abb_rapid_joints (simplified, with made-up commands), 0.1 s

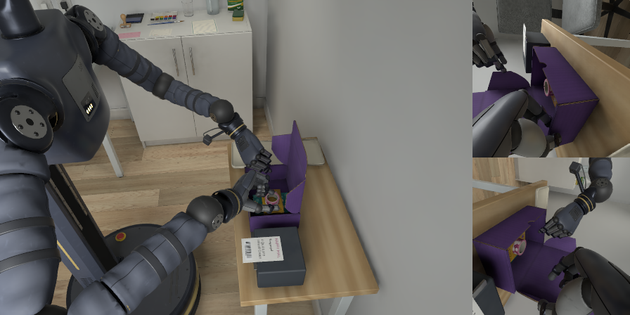R joints 27 62 -49 118 52 -21 -62, 537 -183 141, 86 4 -51, -5 100 0, 20, tips 15 23 124, 15 72 125, 6 44 74, -10 40 66, -21 39 60. L joints 30 25 -52 100 33 -44 -52, 560 9 56, 71 -1 -71, 1 100 0, 0, tips 15 -37 124, 16 -54 125, 6 -45 63, -10 -43 56, -22 -42 51. Torso joints 688. Base. Camera 432 -678 755, 3 73 -68, 100 -8 -4
T_ROB_R: MoveAbsJ [27.1,61.6,-49.1,117.8,52.1,-20.7,-62.4], v10, fine, tool0;
T_ROB_R: g_MoveTo 19.8;
T_ROB_R: Set_thumb [14.7,22.9,124.0];
T_ROB_R: Set_index [15.4,71.8,125.2];
T_ROB_R: Set_middle [6.3,43.6,74.2];
T_ROB_R: Set_ring [-9.6,39.8,66.1];
T_ROB_R: Set_little [-21.4,39.3,59.6];
T_ROB_L: MoveAbsJ [30.2,25.2,-52.2,100.4,33.3,-43.7,-51.9], v10, fine, tool0;
T_ROB_L: g_MoveTo 0.0;
T_ROB_L: Set_thumb [15.1,-36.8,124.2];
T_ROB_L: Set_index [16.3,-54.0,125.5];
T_ROB_L: Set_middle [6.3,-44.6,62.9];
T_ROB_L: Set_ring [-10.1,-43.4,55.8];
T_ROB_L: Set_little [-22.0,-41.7,51.0];
Set_torso [688.1];
Set_base [0.0,0.0,0.0];

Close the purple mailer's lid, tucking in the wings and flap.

T_ROB_R: MoveAbsJ [30.5,57.1,-43.8,120.5,52.1,-36.9,-48.0], v300, fine, tool0;
T_ROB_R: g_MoveTo 33.7;
T_ROB_R: Set_thumb [15.6,13.3,124.0];
T_ROB_R: Set_index [15.4,80.4,125.2];
T_ROB_R: Set_middle [6.2,43.6,73.8];
T_ROB_R: Set_ring [-9.7,39.9,65.8];
T_ROB_R: Set_little [-21.1,39.4,59.1];
T_ROB_L: Set_thumb [14.5,-35.8,124.3];
T_ROB_L: Set_index [16.2,-54.2,125.5];
T_ROB_L: Set_middle [6.2,-44.0,63.1];
T_ROB_L: Set_ring [-10.2,-43.7,55.5];
T_ROB_L: Set_little [-21.6,-41.7,51.1];
Set_base [-0.2,0.0,0.0];
